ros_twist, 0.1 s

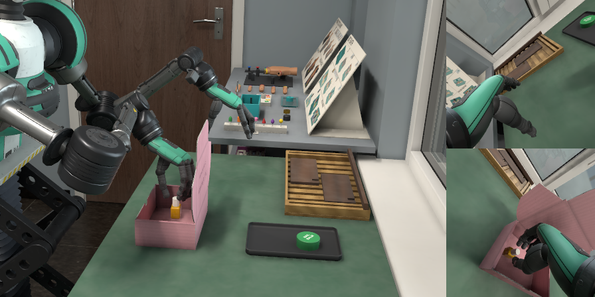R 409 26 61, 0 -21 -98, 100 -2 1, 26, tips 15 26 124, 21 66 125, 4 67 126, -12 61 122, -28 63 109. L 508 282 131, 0 0 -100, -100 0 0, 96, tips 15 12 123, 21 -106 124, 4 -106 125, -13 -107 122, -28 -104 102. Base. Camera 612 -1160 603, -8 94 -34, 100 9 2

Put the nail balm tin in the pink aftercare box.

right_twist: {linear: {x: -0.053, y: 0.090, z: 0.193}, angular: {x: 0.00, y: 0.00, z: 0.00}}
right_gripper: {position: 0.052}
right_thumb: {thumb_x: 0.000, thumb_y: -0.065, thumb_z: 0.000}
right_index: {index_x: 0.000, index_y: 0.066, index_z: 0.000}
right_middle: {middle_x: 0.000, middle_y: 0.049, middle_z: -0.010}
right_ring: {ring_x: 0.000, ring_y: 0.068, ring_z: 0.000}
right_little: {little_x: -0.010, little_y: 0.040, little_z: 0.010}
left_twist: {linear: {x: 0.000, y: 0.000, z: 0.000}, angular: {x: 0.00, y: 0.00, z: 0.00}}
left_gripper: {position: 0.096}
left_thumb: {thumb_x: 0.000, thumb_y: 0.000, thumb_z: 0.000}
left_index: {index_x: 0.000, index_y: 0.000, index_z: 0.000}
left_middle: {middle_x: 0.000, middle_y: 0.000, middle_z: 0.000}
left_ring: {ring_x: 0.000, ring_y: 0.000, ring_z: 0.000}
left_little: {little_x: 0.000, little_y: 0.000, little_z: 0.000}
cmd_vel: {linear: {x: 0.000, y: 0.000}, angular: {z: 0.00}}
